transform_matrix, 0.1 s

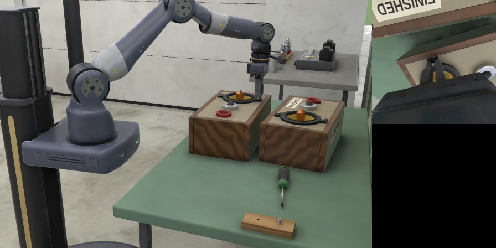R 540 390 155, 0 0 -100, -9 -100 0, 9. Base. Camera 673 -1136 575, -24 91 -33, 97 26 0
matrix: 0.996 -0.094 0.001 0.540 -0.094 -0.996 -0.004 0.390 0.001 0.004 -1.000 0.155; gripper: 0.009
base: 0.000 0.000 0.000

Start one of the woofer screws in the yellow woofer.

matrix: 0.996 -0.093 0.002 0.540 -0.093 -0.996 -0.003 0.391 0.002 0.003 -1.000 0.157; gripper: 0.000
